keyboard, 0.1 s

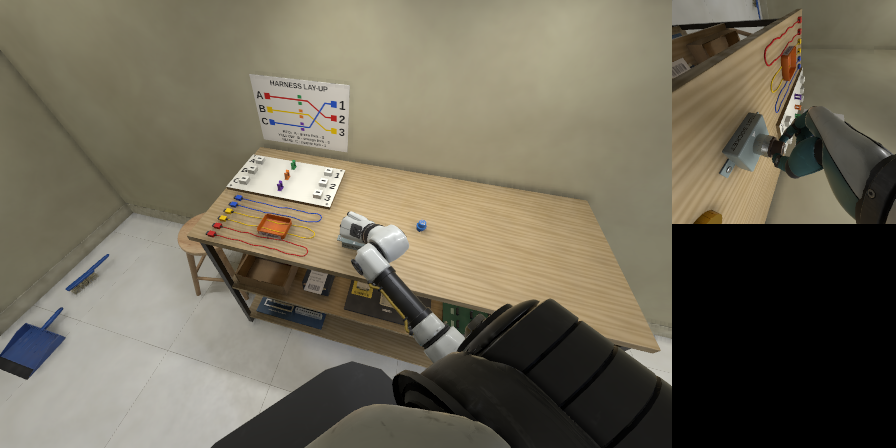R 64 637 543, 22 65 73, -96 -1 29, 8, tips 16 31 124, 16 65 125, 6 45 62, -10 42 56, -21 41 51. Base. Head -31 48. Camera 714, 0 75 66, 100 0 0

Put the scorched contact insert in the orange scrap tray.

> r7 x8
